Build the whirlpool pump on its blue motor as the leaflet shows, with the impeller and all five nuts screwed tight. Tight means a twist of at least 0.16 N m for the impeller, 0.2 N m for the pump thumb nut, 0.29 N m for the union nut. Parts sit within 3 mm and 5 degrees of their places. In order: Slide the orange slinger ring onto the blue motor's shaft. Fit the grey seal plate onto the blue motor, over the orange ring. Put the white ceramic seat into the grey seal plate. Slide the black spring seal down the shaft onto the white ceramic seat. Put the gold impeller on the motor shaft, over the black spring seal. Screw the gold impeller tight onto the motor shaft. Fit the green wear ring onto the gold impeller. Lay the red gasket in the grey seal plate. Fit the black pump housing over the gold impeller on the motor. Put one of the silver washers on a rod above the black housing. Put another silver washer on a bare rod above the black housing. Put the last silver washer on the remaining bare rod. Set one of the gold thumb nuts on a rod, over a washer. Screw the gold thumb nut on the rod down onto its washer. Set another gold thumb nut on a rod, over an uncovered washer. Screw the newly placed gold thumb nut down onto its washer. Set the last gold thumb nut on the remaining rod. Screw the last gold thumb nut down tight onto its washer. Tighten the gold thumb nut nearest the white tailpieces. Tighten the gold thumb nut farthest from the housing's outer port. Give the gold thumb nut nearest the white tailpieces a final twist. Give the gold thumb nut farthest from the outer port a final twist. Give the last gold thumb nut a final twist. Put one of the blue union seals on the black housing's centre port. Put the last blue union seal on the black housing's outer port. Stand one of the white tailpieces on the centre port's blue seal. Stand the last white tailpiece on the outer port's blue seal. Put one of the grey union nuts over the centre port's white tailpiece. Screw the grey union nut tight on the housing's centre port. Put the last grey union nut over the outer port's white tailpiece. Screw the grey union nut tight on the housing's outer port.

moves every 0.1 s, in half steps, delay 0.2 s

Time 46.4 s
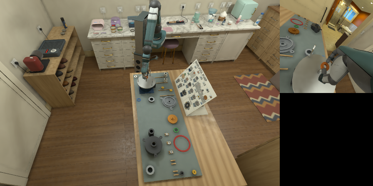C552 R516719473516598492455500411014t518526607i517565608m507545563e533611570

R500506500
R500508500
R500510500
R500510500
R500510500
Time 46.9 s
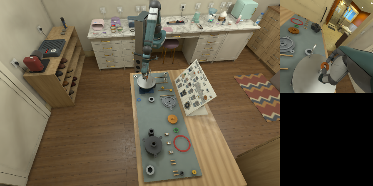C552 R516720473515598492455500411014t517526607i517565608m507545563e533611569

R500510500
R500512500
R500512500
R500510500
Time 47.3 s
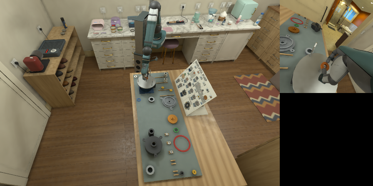C552 R516722473515598492455500411014t517526607i517565608m507545563e533612568

R500512500
R499500499
R500500500
hold
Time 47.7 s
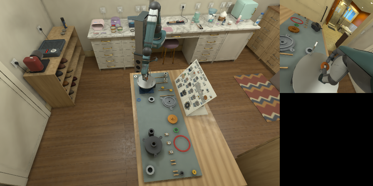C552 R516723473515598492455500411014t518526607i517565608m507545563e532613568

hold
hold
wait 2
R500504500
R500508500
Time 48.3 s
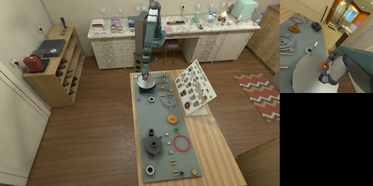C552 R516723473515598492455500411014t517526607i517565608m507545563e532612568

R500512500
R500518500
R500522500
R500526500
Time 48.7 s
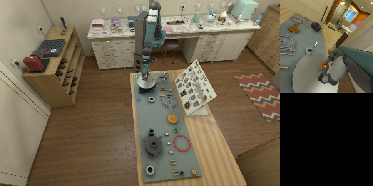C552 R516723473515598492455499411014t518526606i517566608m507545563e532613567

R500502497
hold
hold
R500502500
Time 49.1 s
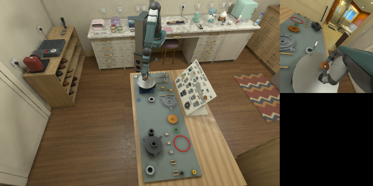C552 R516723473515598492455500411014t518526607i517566608m507545563e532613567

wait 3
R500506500
R500512500
R500516500
R500520500
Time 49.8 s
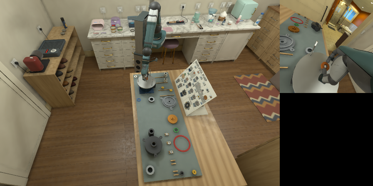C552 R516723473515598492455500411014t518526607i517565608m507545563e532613567

R500524500
R500528500
R500532500
R499502496
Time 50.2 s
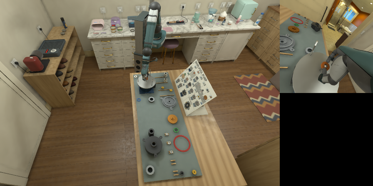C552 R516724473515598491455499411014t518526606i517566607m507545563e532613567

R500502497
hold
hold
hold
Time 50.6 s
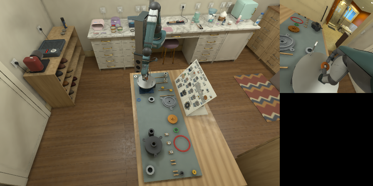C552 R515723473515598492455500411014t518526607i518565607m507545563e532613568

hold
R500504503
hold
R500502503
hold
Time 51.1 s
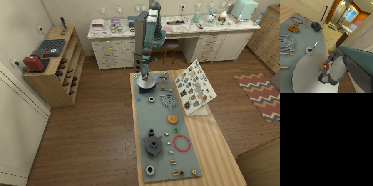C552 R515723473515598492455500411014t518526607i517565608m507545563e532613568

hold
hold
R500502500
R500506500
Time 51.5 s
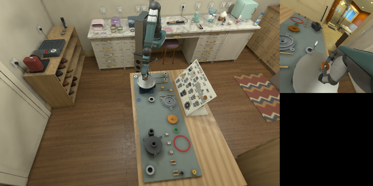C552 R516724473515598492455500411014t518526607i517565608m507545563e532612568

R500510500t501512495i502488495
R499512499
R500510500
R500512500
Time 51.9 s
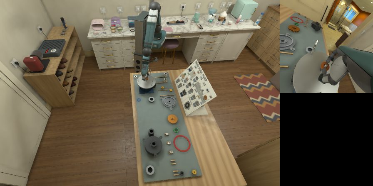C552 R516725473515598492455500411014t518526607i517565608m507545563e532613567

R499512499
R499510499
R500510500
R500512500
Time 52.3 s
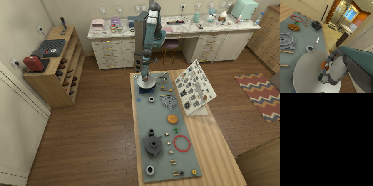C552 R515727473515598492455500411014t518526607i517565608m507545563e532614566

R500510500
R500510500
R500510500
R500510500
